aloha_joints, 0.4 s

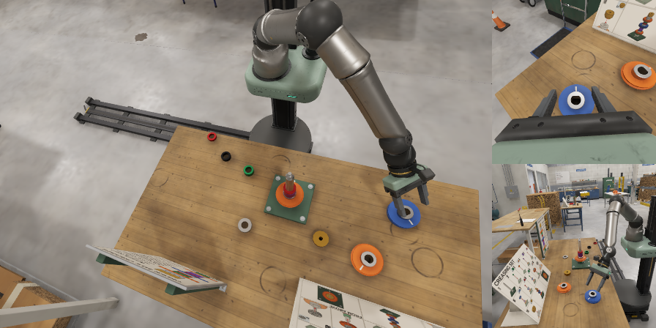R joints -39 51 22 91 64 -19 -69, 492 574 861, 51 51 -69, 70 -71 -1, 68. Torso joints 496. Base. Camera 801 280 1632, -36 -28 -89, -33 93 -16
[-0.673, 0.892, 0.382, 1.591, 1.112, -0.330, -1.203, 0.61, 0.496, 0.000, 0.000, 0.000]

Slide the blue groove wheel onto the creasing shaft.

[-0.804, 0.915, 0.333, 1.522, 1.423, -0.564, -1.211, 0.61, 0.496, 0.000, 0.000, 0.000]
